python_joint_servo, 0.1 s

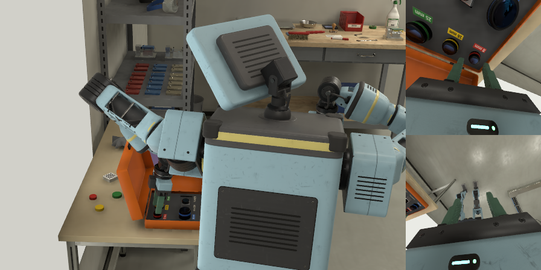R joints 98 37 -70 119 -81 107 -97, 354 -142 297, 0 0 -100, 1 -100 0, 58. L joints -35 119 2 138 -112 54 5, 228 391 68, -7 16 -99, -90 -43 -1, 44. Torso joints 512. Base. Camera -1269 -51 1052, 89 17 -41, 20 -98 3
right.servo_j([1.706, 0.642, -1.220, 2.079, -1.412, 1.874, -1.691])
right.gripper.move(0.058)
left.servo_j([-0.615, 2.077, 0.031, 2.404, -1.951, 0.951, 0.083])
left.gripper.move(0.044)
torso.move(0.512)
base.move(0.000, 0.000, 0.000)

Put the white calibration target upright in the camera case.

right.servo_j([1.715, 0.641, -1.215, 2.082, -1.408, 1.878, -1.686])
left.servo_j([-0.448, 2.134, 0.008, 2.401, -1.761, 0.968, -0.030])
left.gripper.move(0.054)
torso.move(0.510)
